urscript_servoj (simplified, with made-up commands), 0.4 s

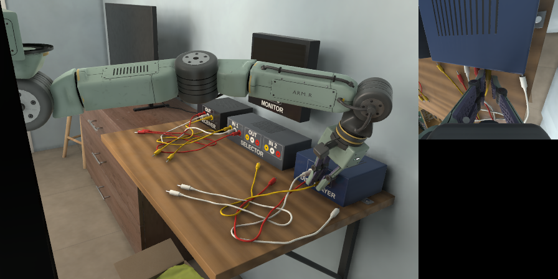R joints 19 98 106 40 -93 -104 -54, 780 -342 58, 3 39 -92, -4 -92 -39, 11. Torso joints 618. Base. Camera 148 -783 458, 53 76 -38, 83 -56 2
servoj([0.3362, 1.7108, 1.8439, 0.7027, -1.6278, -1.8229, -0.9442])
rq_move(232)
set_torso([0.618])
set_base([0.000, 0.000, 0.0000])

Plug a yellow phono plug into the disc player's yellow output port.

servoj([0.3890, 1.6913, 1.8556, 0.5743, -1.5995, -1.8151, -0.8726])
rq_move(254)
set_base([0.000, 0.000, 0.0004])
